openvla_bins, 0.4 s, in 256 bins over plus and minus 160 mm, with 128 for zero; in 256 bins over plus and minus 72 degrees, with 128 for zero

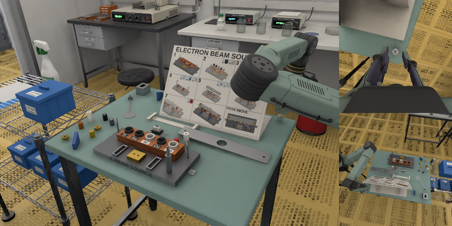R 434 -25 1087, -8 85 52, 31 -48 82, 34. Base. Camera 595, -5 -87 -49

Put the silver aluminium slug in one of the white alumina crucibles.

128 133 131 128 128 128 73 128 128 128
